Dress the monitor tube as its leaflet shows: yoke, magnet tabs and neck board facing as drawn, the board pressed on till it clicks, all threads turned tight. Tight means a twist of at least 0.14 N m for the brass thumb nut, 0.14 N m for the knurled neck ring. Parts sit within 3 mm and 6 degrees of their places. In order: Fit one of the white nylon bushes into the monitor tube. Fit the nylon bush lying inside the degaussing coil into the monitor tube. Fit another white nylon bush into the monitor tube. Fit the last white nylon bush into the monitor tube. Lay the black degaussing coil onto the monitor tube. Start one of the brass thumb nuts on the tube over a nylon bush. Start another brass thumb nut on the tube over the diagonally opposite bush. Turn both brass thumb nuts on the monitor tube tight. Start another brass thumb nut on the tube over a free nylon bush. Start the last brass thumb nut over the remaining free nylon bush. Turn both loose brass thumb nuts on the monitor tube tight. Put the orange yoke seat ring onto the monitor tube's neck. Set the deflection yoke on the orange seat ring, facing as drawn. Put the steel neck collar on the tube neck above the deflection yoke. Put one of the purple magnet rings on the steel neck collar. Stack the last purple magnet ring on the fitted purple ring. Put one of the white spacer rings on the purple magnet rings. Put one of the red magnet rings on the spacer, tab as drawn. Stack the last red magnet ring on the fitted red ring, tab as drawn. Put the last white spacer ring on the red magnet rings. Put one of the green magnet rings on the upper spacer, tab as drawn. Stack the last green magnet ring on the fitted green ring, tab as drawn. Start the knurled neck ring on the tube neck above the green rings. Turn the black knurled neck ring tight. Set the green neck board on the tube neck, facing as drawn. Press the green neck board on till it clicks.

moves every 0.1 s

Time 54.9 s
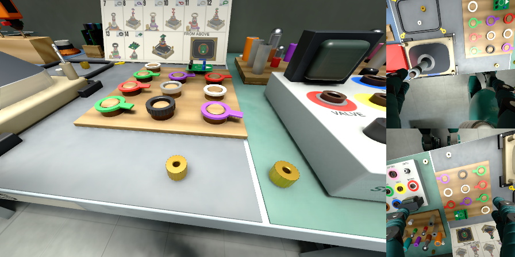C542 R505461298500600500404500528126t500425646i512574647m488574647e575415279 L436448298500600500596500472126t500575645i512426647m488426647e380408253 E516542

Rt500501500i500499500m500499500 Lt500499500i500501500m500501500
R500497500t500509500i500491500m500491500 L500497500t500491500i500509500m500509500
R500492500t500512500i500488500m500488500 L500492500t500488500i500512500m500512500
R500489500t500511499i500489499m500489499 L500489500t500489500i500511500m500511500
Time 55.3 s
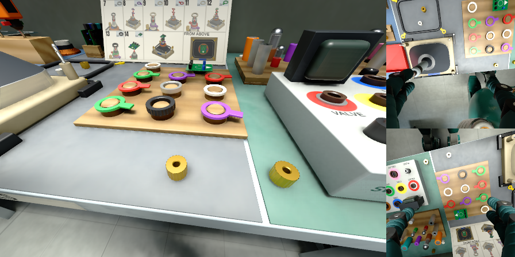C542 R505459298500600500404500528111t500435646i512563647m488563647e575414279 L436446298500600500596500472112t500565646i512436647m488436647e381408252 E516542

R500489500t500508499i500490499m500490499 L500489500t500492500i500511500m500511500
R500492500t500506500i500489500m500489500 L500492500t500494500i500511500m500511500
R500496500t500506500i500488500m500488500 Lt500494500i500511500m500511500
Rt500506500i500488500m500488500 Lt500494500i500511500m500511500
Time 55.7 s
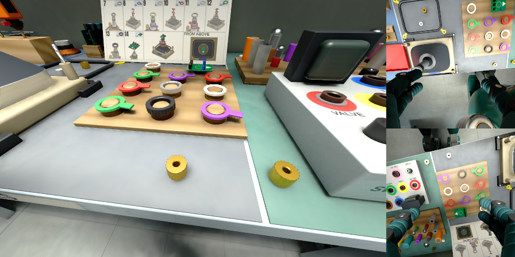C542 R505456299500600500404500528089t500444646i512550647m488550647e575413278 L436444298500600500596500472090t500557646i512449647m488449647e382407252 E516542

Rt500507500i500488500m500488500 L500500500t500493500i500511500m500511500
Rt500508500i500488500m500488500 Lt500492500i500511500m500511500
Rt500509500i500488500m500488500 Lt500492500i500511500m500511500
Rt500509500i500488500m500488500 Lt500491500i500512500m500512500
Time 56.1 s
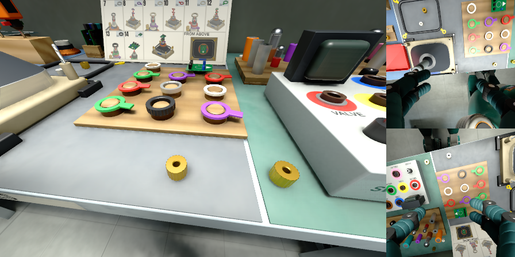C542 R505456299500600500404500528066t500453646i512536647m488536647e575413278 L436443298500600500596500472068t500548646i512462647m488462647e382407252 E516542

Rt500509500i500488500m500488500 Lt500491500i500512500m500512500
Rt500509500i500488500m500488500 Lt500491500i500512500m500512500 B500501501
Rt500511500i500489500m500489500 Lt500489500i500513500m500513500 B500505509
Rt500512500i500495500m500495500 Lt500488500i500506500m500506500 B501513523
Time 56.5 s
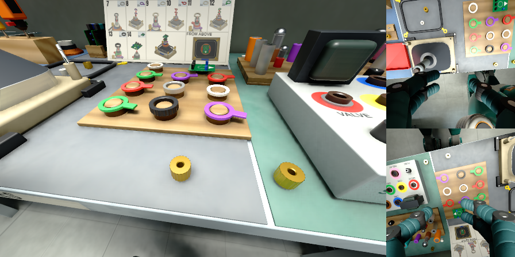C542 R505456299500600500404500528040t500465646i512522647m488522647e575413278 L436443298499600500596501472042t500536646i512477647m488477647e382407253 E516542

Rt500512500i500496500m500496500 Lt500487499i500506499m500506499 B501521538
Rt500512500 Lt500487499 B501527547
Rt500505499i500494499m500494499 Lt500495498i500506498m500506498 B501529551
Rt500517494i500485495m500485495 Lt500484494i500515495m500515495 B501528549
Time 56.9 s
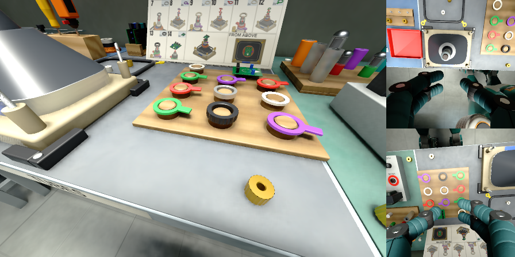C542 R505456299500600500404500528023t500477645i512518646m488518646e578413276 L436444298500600500596500472023t500523645i512482645m488482645e384407254 E516542

Rt500505499i500497499m500497499 Lt500496499i500502500m500502500 B501524542
R501500499t500514495i500492497m500492497 Lt500486496i500508498m500508498 B501517530
Rt500495503i500508503m500508503 Lt500504503i500493503m500493503 B500508515
Lt500505503
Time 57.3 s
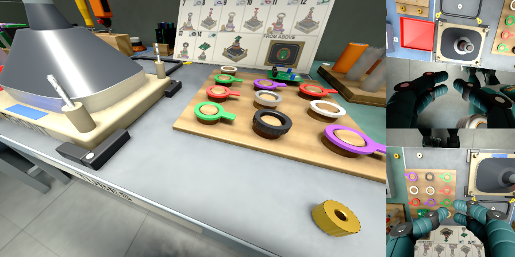C542 R504456298500600500404500528012t500485643i512514645m488514645e575413278 L436444298500600500596500472011t500515643i512486645m488486645e382407252 E516542

Li500493502m500493502
hold
Ri500501500m500501500
Li500499500m500499500
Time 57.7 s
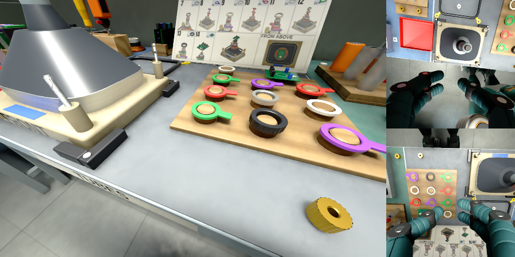C542 R505456298500600500404500528022t500480645i512519647m488519647e575413278 L436444298500600500596500472021t500520645i512481647m488481647e382407252 E516542

hold
hold
R508500503
R517499506
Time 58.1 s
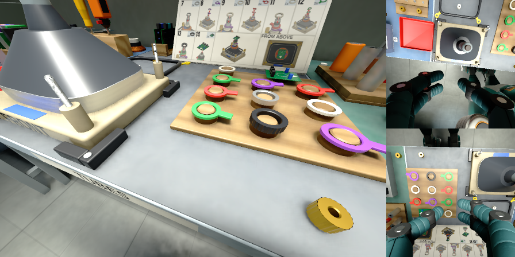C542 R507456299500600500404500528022t500480645i512519647m488519647e576413278 L436444298500600500596500472022t500520645i512481647m488481647e382407252 E516542

R530499510
R541499513
R549499516
R555499519e536505484
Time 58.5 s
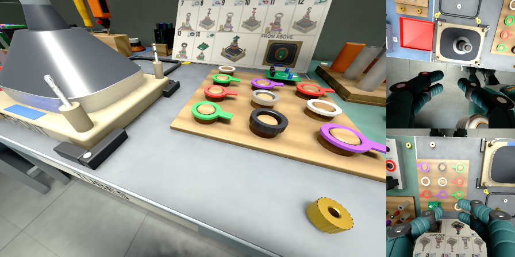C542 R525455305500600500404500528022t500480645i512519647m488519647e588417275 L436444298500600500596500472022t500520645i512481647m488481647e382407252 E516542

R557499519e535498478
R557498519e531500479
R556498519e527506483
R557500519e524507484
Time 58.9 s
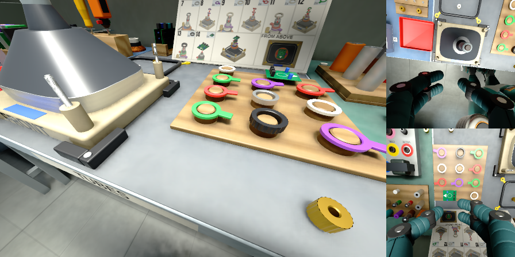C542 R551455313499600499404500528022t500480645i512519647m488519647e602418267 L436443298500600500596500472022t500520645i512481647m488481647e382407252 E516542

R557500519e520501482
R557500519e516501485
R557499519e513505490
R557500519e510506494
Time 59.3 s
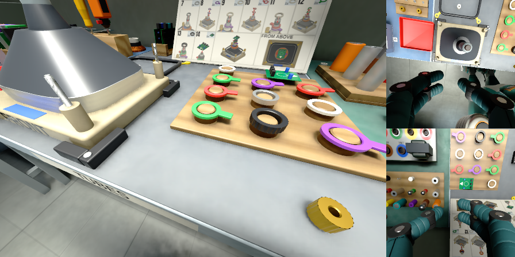C542 R576455322500600499404500528022t500480645i512519647m488519647e610419260 L436443298500600500596500472022t500520645i512481647m488481647e382407252 E516542

R556501520e507506496
R555502519
R550503517
R543504515
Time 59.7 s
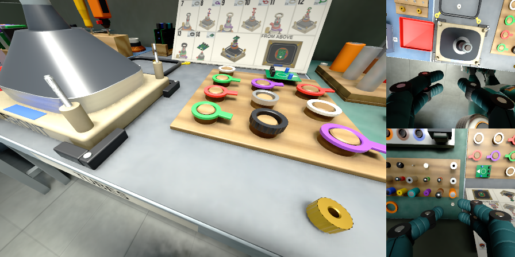C542 R599456329500600499404500528022t500480645i512519647m488519647e612422260 L436444298500600500596500472022t500520645i512481647m488481647e382407252 E516542

R530505511
R519506507
R509504503
R502501501500500500500
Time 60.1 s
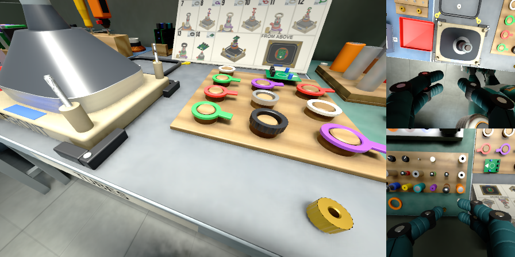C542 R607458332500600500404500528022t500480645i512519647m488519647e611424262 L436444298500600500596500472022t500520645i512481647m488481647e382407252 E516542

hold
hold
R504496501500506500500
R510492503500514500500
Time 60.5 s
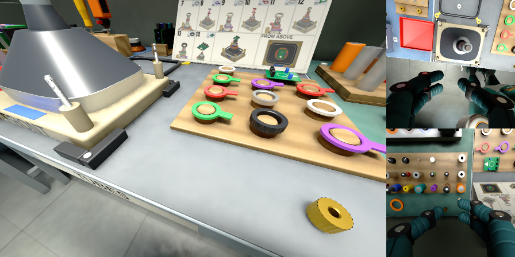C542 R608456332500600499406500534022t500480645i512519647m488519647e611424262 L436444298500600500596500472022t500520645i512481647m488481647e382407252 E516542

R518491507500523500500
R525494511500531500500
R525508517500538501500
R521523521499542501500
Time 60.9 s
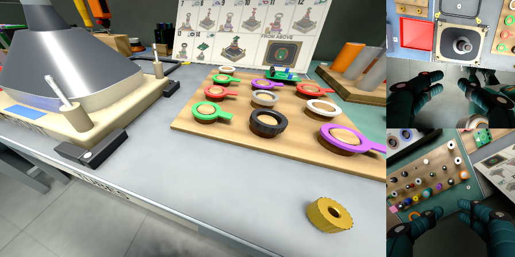C542 R618457338498600500434499575022t500480645i512519647m488519647e605424268 L436444298500600500596500472022t500520645i512481647m488481647e382407252 E516542

R515533521499543500500
R509536520500543500500
R504538518500544500500
R501540517500544500500
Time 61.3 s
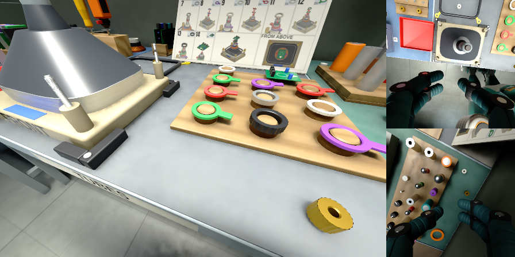C542 R621473346498600500494500600022t500480645i512519647m488519647e597432277 L436444298500600500596500472022t500520645i512481647m488481647e382407252 E516542

R498540516500543500500
R496540516500543500500
R494539515500544500500
R492539514500544500500
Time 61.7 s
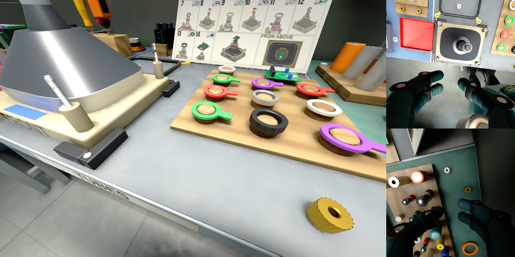C542 R619491352499600501556500583022t500480645i512519647m488519647e593442282 L436444298500600500596500472022t500520645i512481647m488481647e382407252 E516542

R490539512500544500500e500517503
R487539511500544500500e503515500
R485538509500544500500
R481536509501543500500
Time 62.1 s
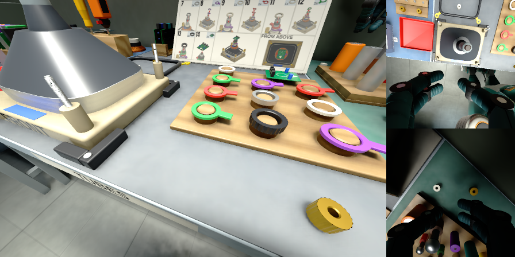C542 R613508357500600502595499531022t500480645i512519647m488519647e593449284 L436444298500600500596500472022t500520645i512481647m488481647e382407252 E516542

R480532507501540500500
R479526504501534500500
R480519501500521500500
R483512499
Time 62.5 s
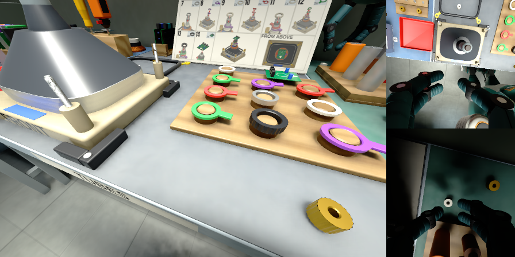C542 R604518358501600503600499491022t500480645i512519647m488519647e595454283 L436444298500600500596500472022t500520645i512481647m488481647e382407252 E516542

R490506499
R497501500
hold
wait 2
R501506499
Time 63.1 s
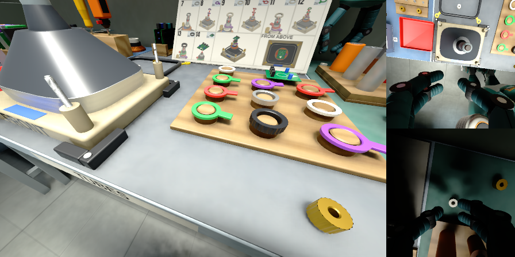C542 R603519358501600503600499491022t500480645i512519647m488519647e596454282 L436444298500600500596500472022t500520645i512481647m488481647e382407252 E516542

R502512499
R503517499
R502519500
R501516500
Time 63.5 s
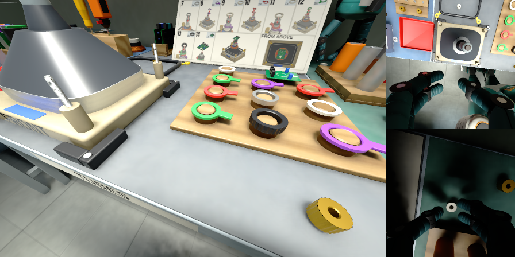C542 R604526358501600503600499491022t500480645i512519647m488519647e596458282 L436444298500600500596500472022t500520645i512481647m488481647e382407252 E516542

R500510500
R500505500
hold
R500500500
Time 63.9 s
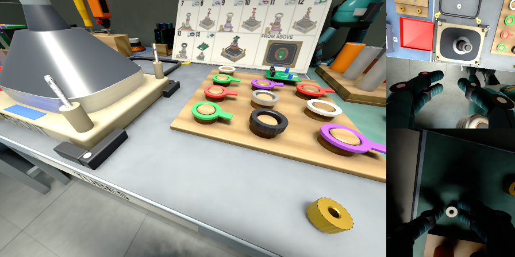C542 R603529358501600503600499491022t500480645i512519647m488519647e595459282 L436444298500600500596500472022t500520645i512481647m488481647e382407252 E516542

Rt500504500i500496500m500496500
Rt500505500i500495500m500495500
Rt500505500i500495500m500495500
Rt500505500i500495500m500495500
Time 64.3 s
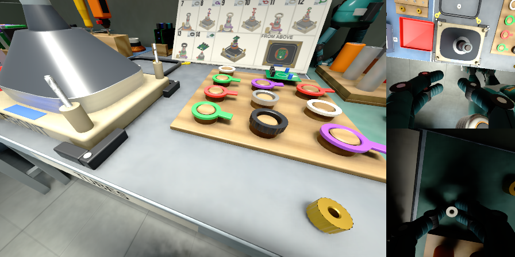C542 R603529358501600503600499491012t500485646i512514647m488514647e596459282 L436444298500600500596500472022t500520645i512481647m488481647e382407252 E516542

Rt500503500i500497500m500497500
Rt500504499i500497499m500497499
Rt500508496i500493497m500493497
Rt500513494i500490496m500490496
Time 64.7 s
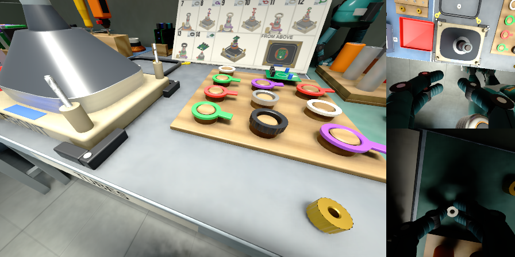C542 R604529358501600503600499491007t500488645i512512646m488512646e596459282 L436444298500600500596500472022t500520645i512481647m488481647e382407252 E516542

hold
Ri500490496
hold
hold
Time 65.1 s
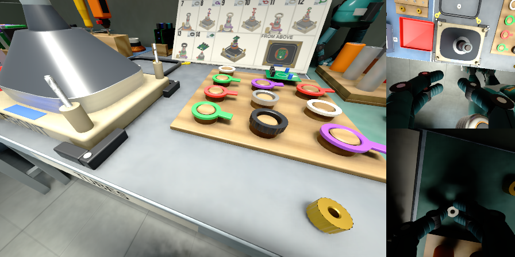C542 R604529358501600503600499491006t500488645i512512646m488511646e596459282 L436444298500600500596500472022t500520645i512481647m488481647e382407252 E516542

R500492500
R500481500
R499468499501496500500e506479498
R497458498500492500500e505473496
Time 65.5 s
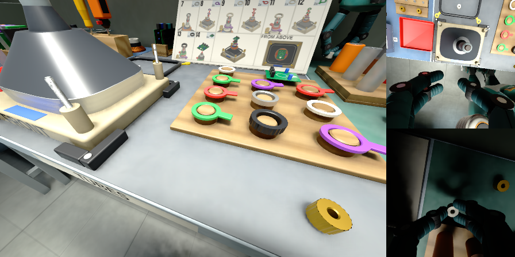C542 R603519357501600504600499495006t500488645i512512646m488511646e597455281 L436444298500600500596500472022t500520645i512481647m488481647e382407252 E516542

R495448497500490500500
R491444494500488500500
R486440492500487500500
R480445488500488500500
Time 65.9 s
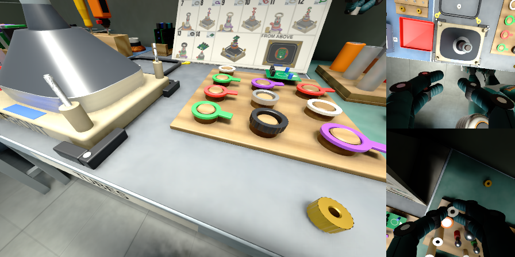C542 R598494355501600504599499513006t500488645i512512646m488511646e599441279 L436443298500600500596500472022t500520645i512481647m488481647e382407252 E516542

R471451484500488500500e506471488
R464459479499487500500e506474487
R457472475499487500500e507481488
R452485473500488500500e507485489
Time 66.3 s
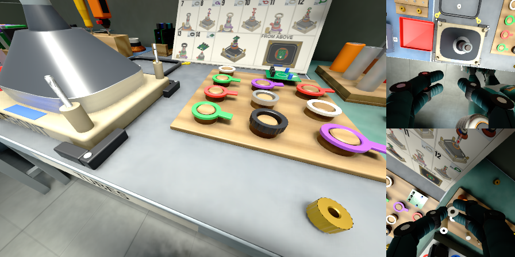C542 R581479345500600504595499532006t500488645i512512646m488511646e603431273 L436444298500600500596500472022t500520645i512481647m488481647e382407252 E516542

R449500471500488500500
R449511471499488501500
R451521473499487501500
R454526475499488500500
